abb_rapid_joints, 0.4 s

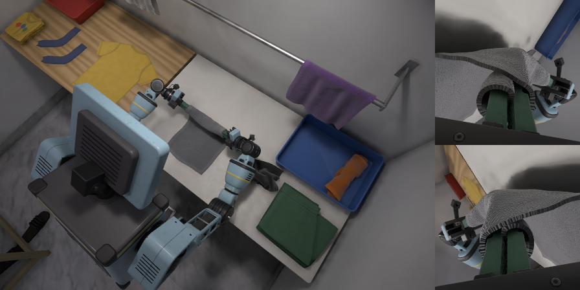R joints 57 7 -13 71 73 -82 -144, 587 -50 108, 10 89 -45, -30 -41 -86, 3. L joints 56 16 -6 71 78 -89 -149, 588 160 105, 13 -88 -46, 30 -41 86, 4. Torso joints 447. Base. Camera 211 -382 1267, 25 25 -94, 62 -79 -5
T_ROB_R: MoveAbsJ [57.4,6.7,-13.3,71.4,73.0,-82.3,-144.3], vmax, fine, tool0;
T_ROB_R: g_MoveTo 2.7;
T_ROB_L: MoveAbsJ [56.1,15.6,-6.4,70.9,78.1,-88.6,-149.3], vmax, fine, tool0;
T_ROB_L: g_MoveTo 3.5;
Set_torso [446.6];
Set_base [0.0,0.0,0.0];

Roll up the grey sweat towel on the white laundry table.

T_ROB_R: MoveAbsJ [63.2,4.3,-14.3,55.4,70.8,-77.0,-151.2], vmax, fine, tool0;
T_ROB_R: g_MoveTo 0.0;
T_ROB_L: MoveAbsJ [62.0,13.4,-8.3,55.2,74.8,-83.6,-155.9], vmax, fine, tool0;
T_ROB_L: g_MoveTo 5.4;
